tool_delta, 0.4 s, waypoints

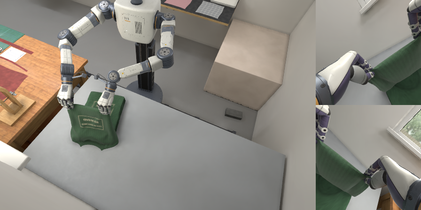R -485 1020 635, 3 94 -33, -4 -33 -94, 3, tips 12 33 124, 22 49 125, 4 53 128, -13 49 123, -28 49 109. L -291 1018 600, -14 94 -30, 28 33 90, 0, tips 20 -34 124, 21 -50 126, 3 -46 125, -12 -47 121, -28 -49 109. Base. Camera 1299, 3 84 54, 100 -4 0

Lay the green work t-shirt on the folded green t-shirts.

R502469510508501501497t510543477i495476487m501482490r501498499 L503531510492501499500t501462480i497525487m502511493r500500500l500499500 B500500500
